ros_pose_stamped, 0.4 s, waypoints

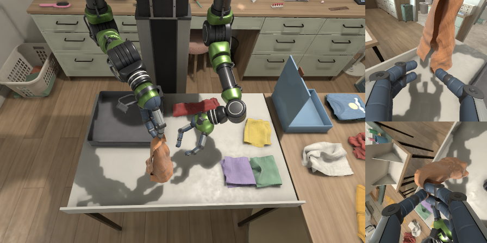R 512 -8 332, 51 23 -83, -65 -52 -55, 0, tips 0 -7 145, 12 5 147, -12 5 146. L 479 77 160, 64 -62 -45, -70 -72 0, 32, tips 0 25 146, 12 -24 147, -12 -24 147. Base. Camera 828 35 868, -55 5 -83, 4 100 3
right_pose: {position: {x: 0.5123, y: -0.0078, z: 0.3317}, orientation: {x: -0.854, y: 0.431, z: -0.183, w: 0.228}}
right_gripper: {position: 0.0000}
right_thumb: {thumb_x: 0.0000, thumb_y: -0.0065, thumb_z: 0.1454}
right_index: {index_x: 0.0115, index_y: 0.0049, index_z: 0.1474}
right_middle: {middle_x: -0.0115, middle_y: 0.0047, middle_z: 0.1463}
left_pose: {position: {x: 0.4787, y: 0.0774, z: 0.1600}, orientation: {x: 0.790, y: -0.321, z: 0.483, w: 0.197}}
left_gripper: {position: 0.0320}
left_thumb: {thumb_x: 0.0000, thumb_y: 0.0251, thumb_z: 0.1458}
left_index: {index_x: 0.0115, index_y: -0.0241, index_z: 0.1469}
left_middle: {middle_x: -0.0115, middle_y: -0.0238, middle_z: 0.1470}
base: {forward: 0.0000, left: 0.0000, turn_left: 0.000}

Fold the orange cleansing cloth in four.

right_pose: {position: {x: 0.5122, y: -0.0077, z: 0.3318}, orientation: {x: -0.854, y: 0.431, z: -0.183, w: 0.228}}
right_gripper: {position: 0.0005}
right_thumb: {thumb_x: 0.0000, thumb_y: 0.0096, thumb_z: 0.1372}
right_index: {index_x: 0.0115, index_y: -0.0086, index_z: 0.1402}
right_middle: {middle_x: -0.0115, middle_y: -0.0070, middle_z: 0.1406}
left_pose: {position: {x: 0.5041, y: 0.0716, z: 0.1546}, orientation: {x: 0.789, y: -0.325, z: 0.482, w: 0.200}}
left_gripper: {position: 0.0321}
left_thumb: {thumb_x: 0.0000, thumb_y: 0.0252, thumb_z: 0.1457}
left_index: {index_x: 0.0115, index_y: -0.0242, index_z: 0.1469}
left_middle: {middle_x: -0.0115, middle_y: -0.0239, middle_z: 0.1469}
base: {forward: 0.0000, left: -0.0002, turn_left: 0.000}
